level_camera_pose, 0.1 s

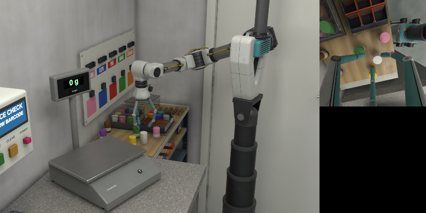R -87 779 1836, 1 100 -1, 47 -1 -88, 56, tips 0 -34 199, 30 18 199, -29 17 200. Base. Camera 878, 0 35 94, 100 0 0
R478695709501600499547499412056t500500500i500500500m500500500 B500500500

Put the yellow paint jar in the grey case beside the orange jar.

R470695696500600499547499412057
